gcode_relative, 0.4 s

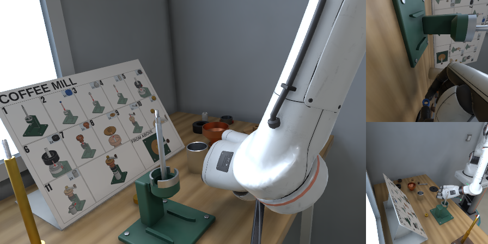R 481 93 818, 0 -79 -62, 100 -1 1, 4, tips 24 47 155, 26 82 157, 9 62 95, -14 59 85, -30 57 77. Base. Camera 230 577 1168, 62 -70 -35, -77 -64 -8

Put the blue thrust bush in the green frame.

G91 G1 X10.9 Y18.0 Z31.4 A14.1 B-2.3 C1.8 S0.0
M100 (thumb) 0.9 1.8 -1.3
M100 (index) 0.7 -1.7 -1.1
M100 (middle) 0.1 0.8 -2.6
M100 (ring) 0.3 0.5 -3.1
M100 (little) -0.6 1.0 -1.9
